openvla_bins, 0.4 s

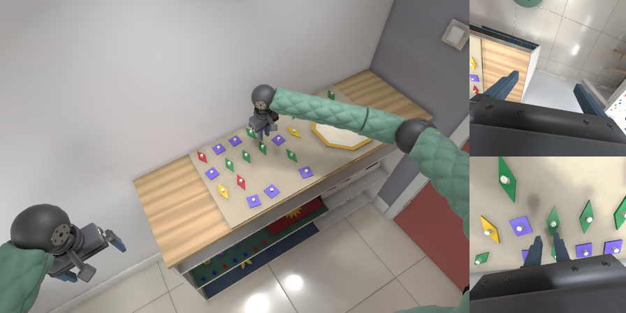R 119 -88 1173, 8 58 81, -82 50 -27, 23. L -323 248 675, 8 57 81, -83 49 -26, 110. Base. Camera 990, -8 -57 -82

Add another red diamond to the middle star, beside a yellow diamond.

40 147 124 128 132 135 53 128 128 128 128 128 128 255 128 128 128
